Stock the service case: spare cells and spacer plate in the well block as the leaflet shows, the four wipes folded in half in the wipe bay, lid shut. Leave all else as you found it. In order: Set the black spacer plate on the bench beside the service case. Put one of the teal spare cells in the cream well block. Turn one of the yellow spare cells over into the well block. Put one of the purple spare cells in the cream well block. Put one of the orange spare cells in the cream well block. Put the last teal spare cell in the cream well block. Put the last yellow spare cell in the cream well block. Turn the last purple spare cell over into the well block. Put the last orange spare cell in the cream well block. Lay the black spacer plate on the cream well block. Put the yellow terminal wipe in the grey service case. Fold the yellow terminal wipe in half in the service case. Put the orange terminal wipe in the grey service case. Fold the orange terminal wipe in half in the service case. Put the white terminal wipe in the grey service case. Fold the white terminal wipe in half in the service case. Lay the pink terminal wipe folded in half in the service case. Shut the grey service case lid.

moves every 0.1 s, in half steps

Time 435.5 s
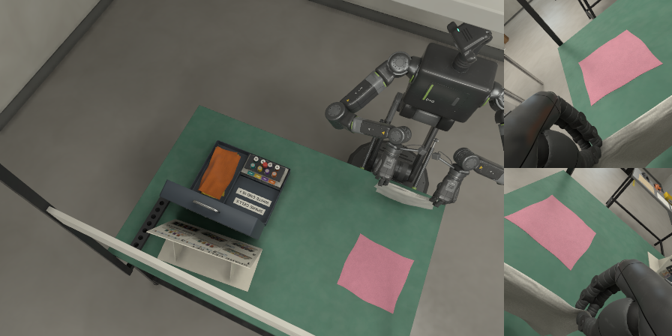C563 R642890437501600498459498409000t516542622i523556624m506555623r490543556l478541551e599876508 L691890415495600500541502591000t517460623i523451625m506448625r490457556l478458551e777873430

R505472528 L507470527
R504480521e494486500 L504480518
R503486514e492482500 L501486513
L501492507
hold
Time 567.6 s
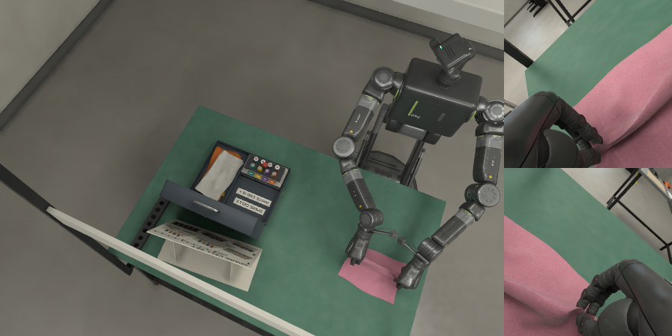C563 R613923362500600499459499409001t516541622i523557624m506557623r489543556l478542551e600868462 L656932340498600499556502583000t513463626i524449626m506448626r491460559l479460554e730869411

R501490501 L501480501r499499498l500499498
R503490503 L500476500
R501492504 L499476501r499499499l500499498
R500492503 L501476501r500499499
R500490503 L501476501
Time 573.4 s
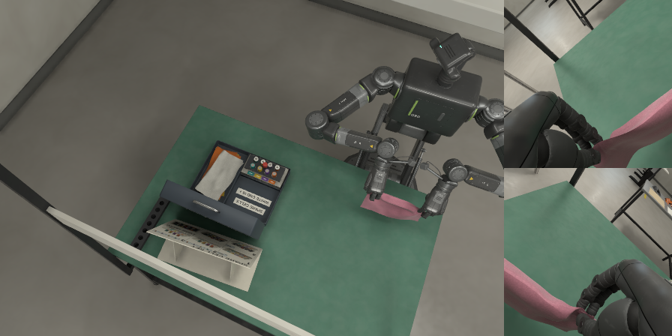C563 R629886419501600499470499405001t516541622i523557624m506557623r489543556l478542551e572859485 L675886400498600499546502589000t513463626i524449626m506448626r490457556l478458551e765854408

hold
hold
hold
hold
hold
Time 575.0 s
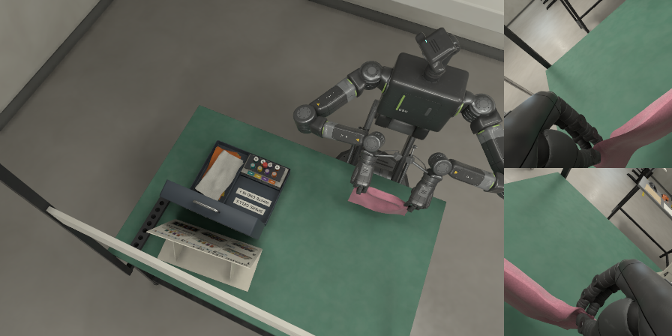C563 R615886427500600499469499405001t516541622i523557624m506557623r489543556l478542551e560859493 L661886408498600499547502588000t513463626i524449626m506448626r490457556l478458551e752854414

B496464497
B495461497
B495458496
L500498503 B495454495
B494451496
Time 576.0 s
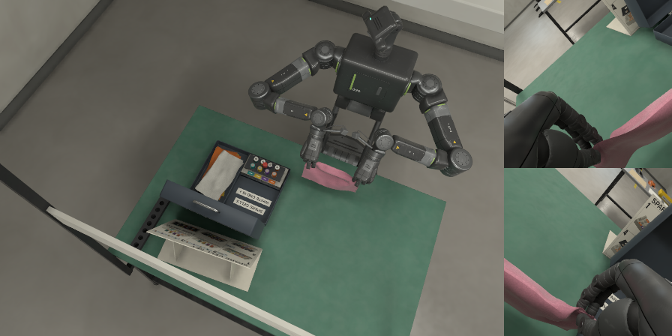C563 R564886456500600499466499406001t516541622i523557624m506557623r489543556l478542551e513859523 L610886436497600499550502587000t513463626i524449626m506448626r490457556l478458551e702854439

B492437494
B492435494
B492434494
B492432494
B492431494
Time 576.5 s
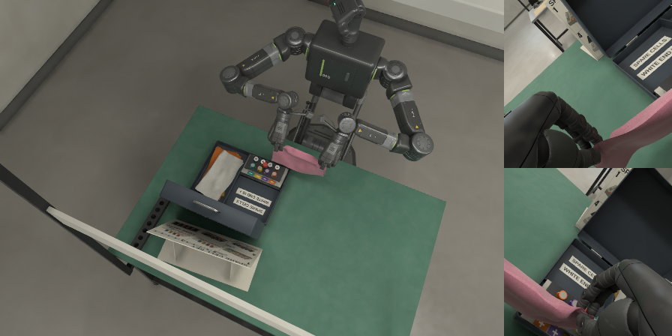C563 R531886477500600499463499407001t516541622i523557624m506557623r489543556l478542551e481859545 L576886456498600500552502585000t513463626i524449626m506448626r490457556l478458551e669854456

B492431494
B492430494
B492430494
B491430494
B491431494
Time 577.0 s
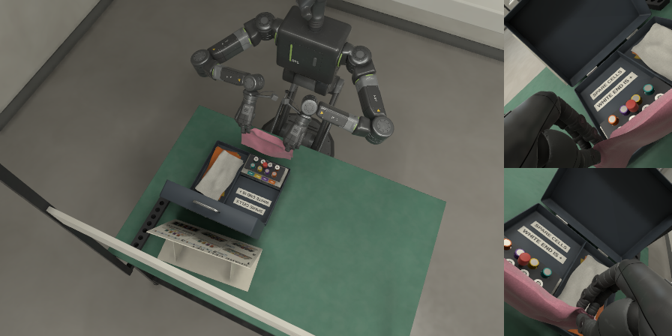C563 R496886500501600499461499408001t516541622i523557624m506557623r489543556l478542551e448859569 L540886478498600500554502584000t513463626i524449626m506448626r490457556l478458551e633854476

B492430494
B492432494
B492433494
B492434494
B492436494
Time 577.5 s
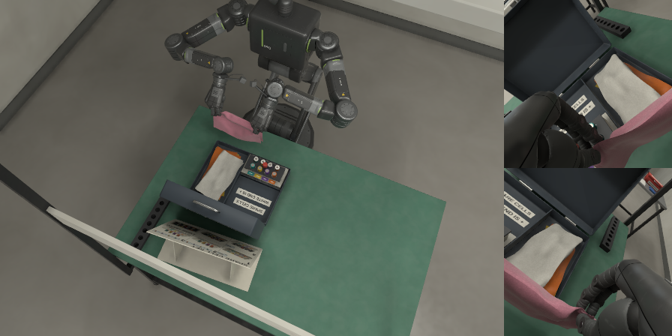C563 R462886523501600499459499409001t516541622i523557624m506557623r489543556l478542551e416859593 L506886500498600500556502583000t513463626i524449626m506448626r490457556l478458551e599854496

B493438494
B493440495
B493441495
B493443495
B494446495
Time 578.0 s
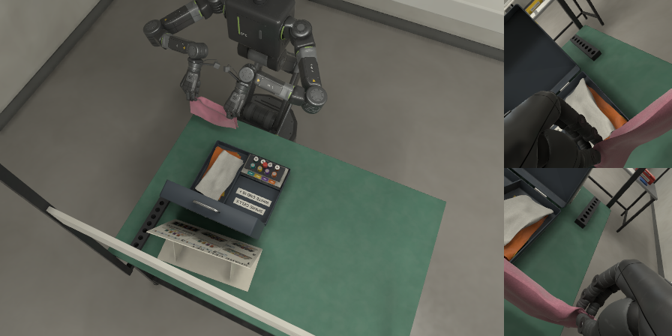C563 R434886544501600499457499410001t516541622i523557624m506557623r489543556l478542551e389859615 L477886519498600500558502582000t513463626i524449626m506448626r490457556l478458551e570854514

B494449496
B494452496
B495456496
B495459496
B495462497
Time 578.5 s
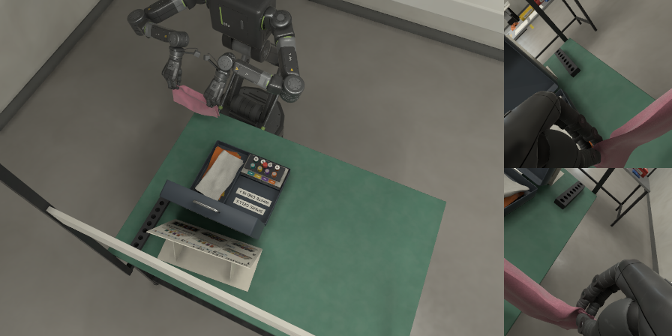C563 R412886560501600499456499410001t516541622i523557624m506557623r489543556l478542551e367859632 L455886535498600500559502581000t513463626i524449626m506448626r490457556l478458551e547854528

B496466497
B497469497
B497473498
B497477498
B498481498
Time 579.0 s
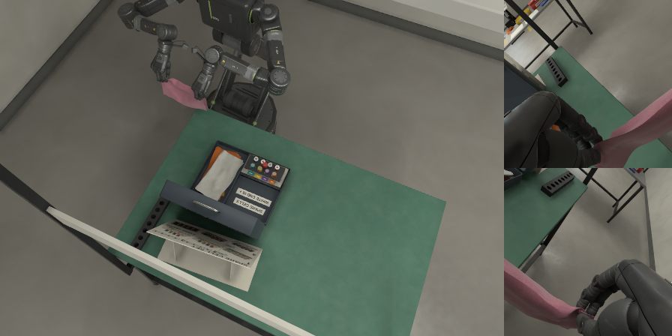C563 R399886570501600499455499411001t516541622i523557624m506557623r489543556l478542551e354859643 L442886544498600500560502580000t513463626i524449626m506448626r490457556l478458551e533854538

B498485499
B499490499
B499494499
B500497500
B501497504
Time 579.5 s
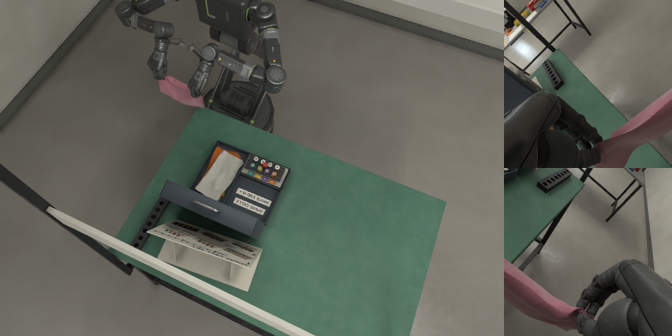C563 R396886572500600499455499411001t516541622i523557624m506557623r489543556l478542551e350859647 L438886547498600500560502580000t513463626i524449626m506448626r490457556l478458551e528854541

B503493510
B504487518
B506481525
B509476532
B511472539
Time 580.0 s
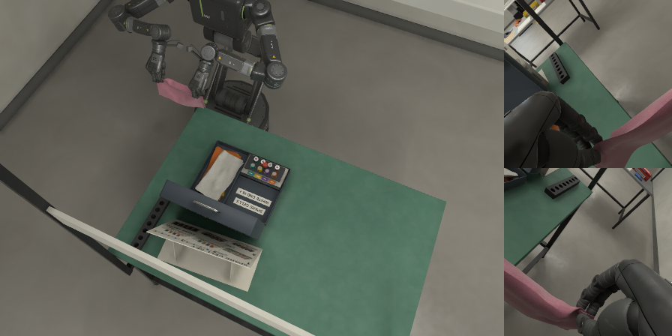C563 R394886567500600499463499407001t516541622i523557624m506557623r489543556l478542551e342859639 L439886546497600499552502585000t513463626i524449626m506448626r490457556l478458551e528854547

B512468545
B514463551
B516459557
B518456561
B519453565
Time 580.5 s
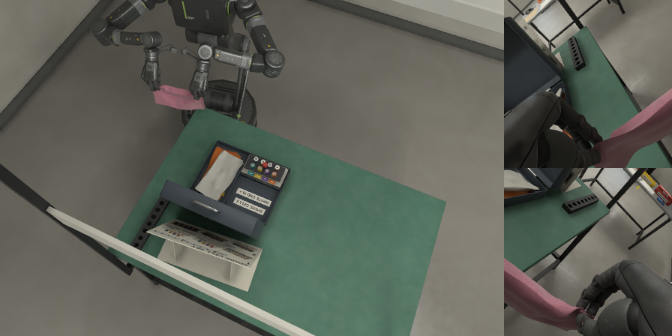C563 R391886555501600499484499401001t516541622i523557624m506557623r489543556l478542551e326859615 L439886544498600499533502594000t513463626i524449626m506448626r490457556l478458551e526854562

B521449571
B522446575
B523444578
B523443579
Ri500497499 B524443580
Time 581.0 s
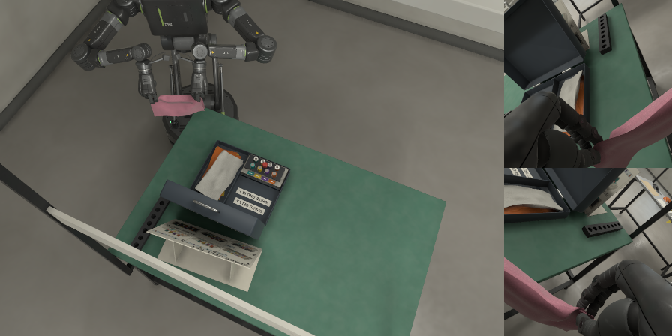C563 R390886538501600499513499401001t516541622i523557624m506557623r489543556l478542551e311859577 L439886541498600498504502600000t513463626i524449626m506448626r490457556l478458551e518854584

B525442582
B525441583
B525441583
B524442581
B524442581
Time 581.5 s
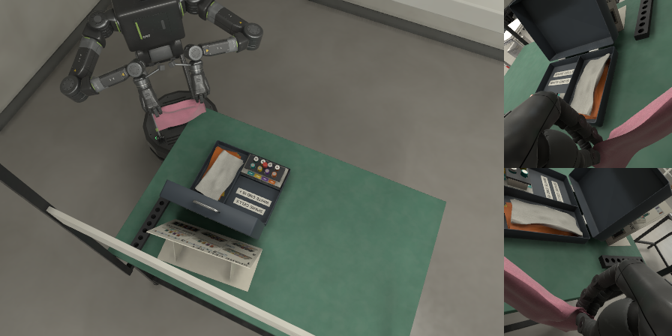C563 R395886519501600499543499410001t516541622i523556624m506557623r489543556l478542551e308859532 L441886538499600498473502596000t512463626i524449626m506448626r490457556l478458551e503854603

B523444578
B522446575
B521449571
B520451568
B518455564
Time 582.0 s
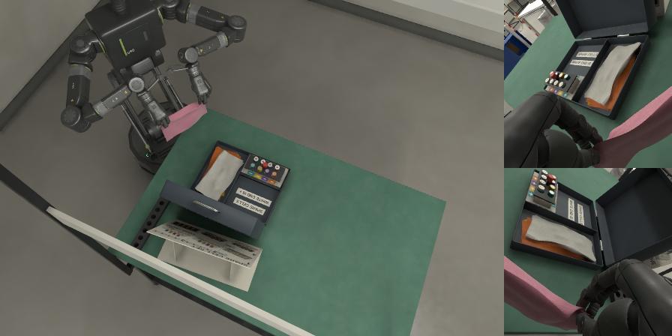C563 R404886505501600500567499425001t516541622i523556624m506557623r489543556l478542551e317859493 L443886535499600498447502585000t512463626i524449626m506448626r490457556l478458551e484854616

B516459558
B515462553
B513466547
B511470541
B509475534
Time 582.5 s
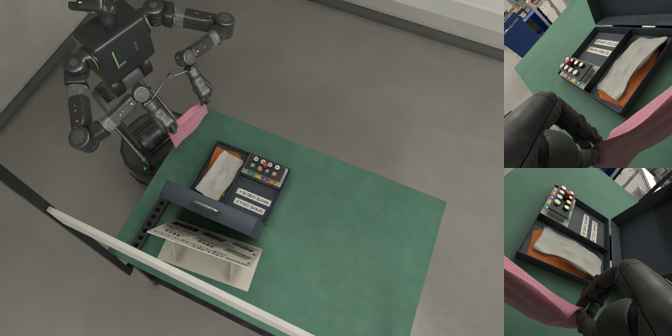C563 R413886497501600500579499439001t516541622i523556624m506557623r489543556l478542551e330859468 L445886534500600498432502574000t512463626i524449626m506448626r490457556l478458551e470854621

B507480528
B505485520
B503490513
hold
hold
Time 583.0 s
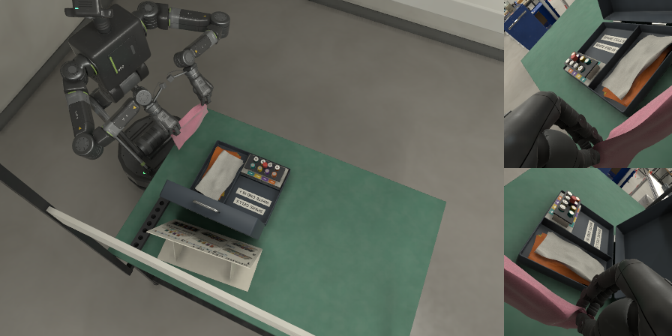C563 R415886496501600500582499443001t516541622i523556624m506557623r489543556l478542551e336859460 L446886534500600498429502570000t512463626i524449626m506448626r490457556l478458551e464854623

hold
hold
hold
hold
hold
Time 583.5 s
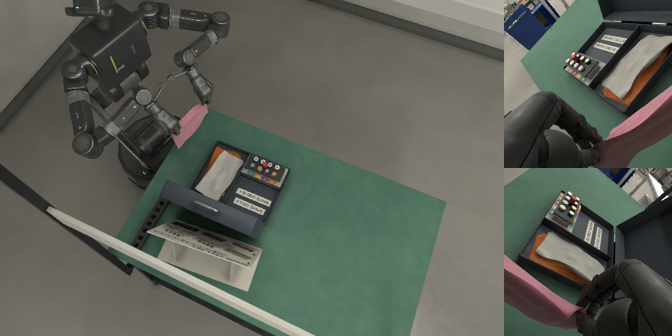C563 R415886496501600500582499443001t516541622i523556624m506557623r489543556l478542551e335859460 L446886535500600498429502570000t512463626i524449626m506448626r490457556l478458551e464854623

hold
hold
hold
hold
hold
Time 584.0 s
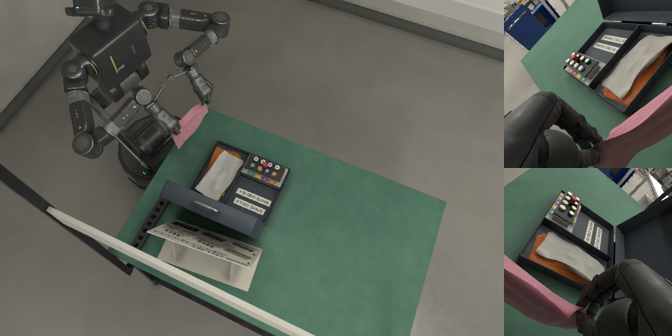C563 R415886496501600500582499443001t516541622i523556624m506557623r489543556l478542551e335859460 L446886535500600498429502570000t512463626i524449626m506448626r490457556l478458551e464854623

hold
hold
hold
hold
hold
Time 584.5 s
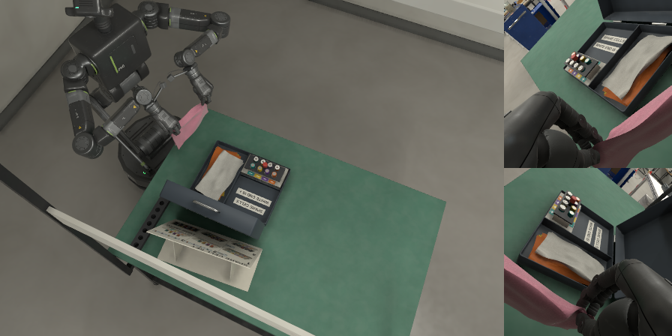C563 R415886496501600500582499443001t516541622i523556624m506557623r489543556l478542551e335859460 L446886535500600498429502570000t512463626i524449626m506448626r490457556l478458551e464854623

hold
hold
R503498494 L501498496
R509500483500498500500 L504498490500498500500
R516500470499496499500 L510498479499494499500
R523500461499494499500 L514498469499492499500
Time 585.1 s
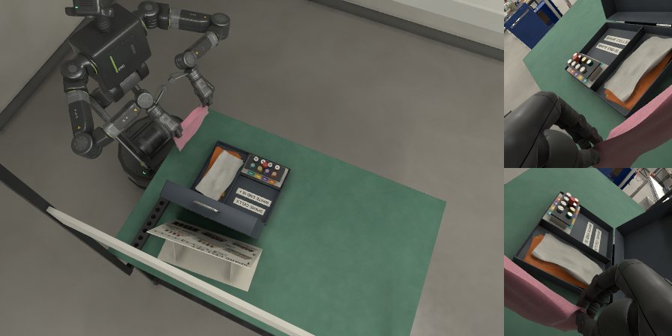C563 R418887491502600500584498445001t516541622i523556624m506557623r489543556l478542551e334859460 L448886531500600497427502568000t512463626i524449626m506448626r490457556l478458551e464854620

R530498451499492499500 L519498459500492497500
R533498445500490497500 L522498454500492497500
R536498442500490497500 L522500451497492497500
R536500442497492497500 L522500451497492497500
R536498442497492497500 L523498452499490499500
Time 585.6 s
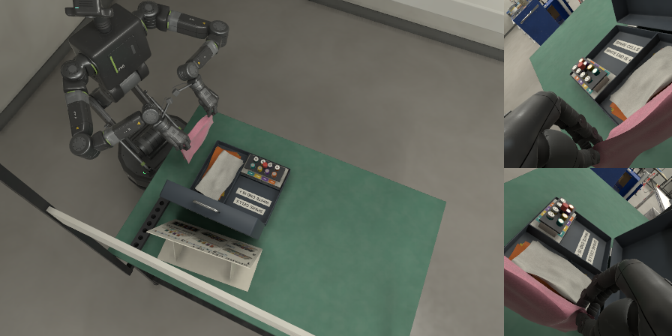C563 R428887475503600499588497452000t516541622i523556624m506557623r489543556l478542551e333858460 L455887518502600497422504562000t512463626i524449626m506448626r490457556l478458551e463855609

R536498445497490497500 L522498454499490499500
R536498445499490496500e510492502 L523500452497490497500e491492456
R536500445500492497500e513490502 L523500452497492497500
R536498442499492499500 L523498452497492497500
R536498445497492497500 L522498454497490497500
